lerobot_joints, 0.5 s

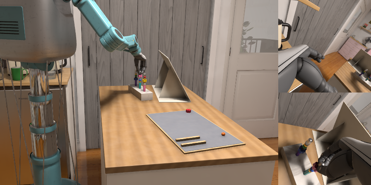R joints -11 40 2 101 21 -57 34, 387 -453 155, 0 0 -100, 93 -38 0, 4, tips 14 37 124, 24 58 125, 6 56 124. L joints -19 29 20 111 96 -67 11, 325 252 299, -8 -92 -37, -99 4 12, 96, tips 15 12 123, 21 -106 124, 4 -106 125. Torso joints 586. Base. Camera -1132 -957 463, 91 31 -27, 32 -95 2
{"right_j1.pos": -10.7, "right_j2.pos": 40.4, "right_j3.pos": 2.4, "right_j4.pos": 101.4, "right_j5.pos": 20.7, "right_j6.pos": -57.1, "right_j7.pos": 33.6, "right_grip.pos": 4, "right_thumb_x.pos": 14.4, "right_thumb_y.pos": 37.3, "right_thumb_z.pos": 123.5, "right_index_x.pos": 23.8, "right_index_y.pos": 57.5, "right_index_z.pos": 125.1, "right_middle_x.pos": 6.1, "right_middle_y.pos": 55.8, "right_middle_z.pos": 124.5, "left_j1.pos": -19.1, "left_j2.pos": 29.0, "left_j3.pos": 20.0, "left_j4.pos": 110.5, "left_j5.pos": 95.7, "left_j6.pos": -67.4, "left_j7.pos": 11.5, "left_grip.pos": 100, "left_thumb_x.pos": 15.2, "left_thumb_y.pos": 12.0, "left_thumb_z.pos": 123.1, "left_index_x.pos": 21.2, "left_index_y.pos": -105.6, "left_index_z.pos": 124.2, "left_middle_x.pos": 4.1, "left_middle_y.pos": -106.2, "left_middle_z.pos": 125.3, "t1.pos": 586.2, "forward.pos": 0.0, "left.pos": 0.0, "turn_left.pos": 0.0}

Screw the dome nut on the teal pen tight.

{"right_j1.pos": 7.4, "right_j2.pos": 15.3, "right_j3.pos": 5.3, "right_j4.pos": 93.2, "right_j5.pos": -21.5, "right_j6.pos": -92.7, "right_j7.pos": 74.0, "right_grip.pos": 0, "right_thumb_x.pos": 16.2, "right_thumb_y.pos": 45.0, "right_thumb_z.pos": 120.6, "right_index_x.pos": 23.0, "right_index_y.pos": 52.3, "right_index_z.pos": 123.1, "right_middle_x.pos": 6.1, "right_middle_y.pos": 54.8, "right_middle_z.pos": 123.5, "left_j1.pos": -19.1, "left_j2.pos": 29.1, "left_j3.pos": 20.0, "left_j4.pos": 110.5, "left_j5.pos": 95.7, "left_j6.pos": -67.4, "left_j7.pos": 11.5, "left_grip.pos": 100, "left_thumb_x.pos": 15.1, "left_thumb_y.pos": 11.9, "left_thumb_z.pos": 123.1, "left_index_x.pos": 21.2, "left_index_y.pos": -105.6, "left_index_z.pos": 124.3, "left_middle_x.pos": 4.1, "left_middle_y.pos": -106.1, "left_middle_z.pos": 125.3, "t1.pos": 586.2, "forward.pos": 0.0, "left.pos": 0.0, "turn_left.pos": 0.0}
